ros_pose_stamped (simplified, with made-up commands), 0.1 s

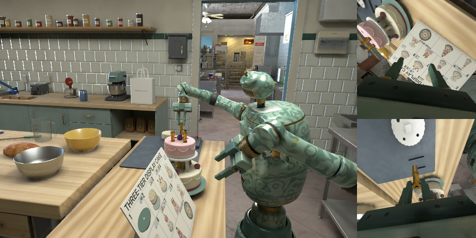R 484 -242 229, 6 38 -92, -99 17 0, 22. L 358 432 271, 59 -42 -69, 9 89 -46, 65. Base. Camera 488 1198 637, 1 -97 -26, -100 -1 1
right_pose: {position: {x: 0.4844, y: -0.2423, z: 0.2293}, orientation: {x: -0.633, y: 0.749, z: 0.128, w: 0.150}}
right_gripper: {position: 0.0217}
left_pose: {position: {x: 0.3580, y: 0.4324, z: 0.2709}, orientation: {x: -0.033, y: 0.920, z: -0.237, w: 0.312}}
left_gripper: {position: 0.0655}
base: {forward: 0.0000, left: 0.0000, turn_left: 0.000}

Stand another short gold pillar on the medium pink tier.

right_pose: {position: {x: 0.4885, y: -0.1927, z: 0.2499}, orientation: {x: -0.633, y: 0.748, z: 0.129, w: 0.152}}
right_gripper: {position: 0.0000}
left_pose: {position: {x: 0.3577, y: 0.4325, z: 0.2710}, orientation: {x: -0.033, y: 0.919, z: -0.237, w: 0.312}}
left_gripper: {position: 0.0652}
base: {forward: 0.0000, left: 0.0001, turn_left: 0.000}
